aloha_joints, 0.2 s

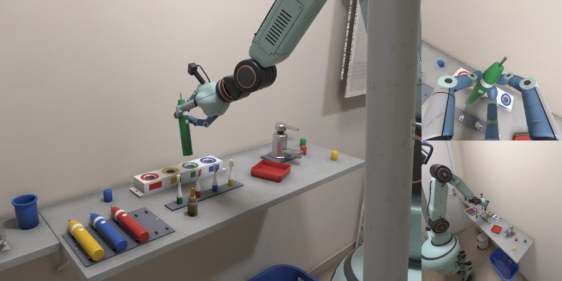R joints -6 6 132 -7 -26 100, 535 75 221, 84 15 -51, 12 -99 -10, 23, tips 0 -27 146, 13 9 143, -13 9 143. Torso joints 277. Base. Camera -253 635 466, 73 -60 -31, -63 -78 1
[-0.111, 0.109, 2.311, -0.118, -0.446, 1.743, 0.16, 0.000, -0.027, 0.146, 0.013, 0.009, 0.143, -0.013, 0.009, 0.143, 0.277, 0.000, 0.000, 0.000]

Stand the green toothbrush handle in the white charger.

[-0.036, 0.198, 2.322, -0.132, -0.690, 1.694, 0.06, 0.000, -0.004, 0.135, 0.010, -0.008, 0.137, -0.012, -0.006, 0.139, 0.277, 0.000, 0.000, 0.000]
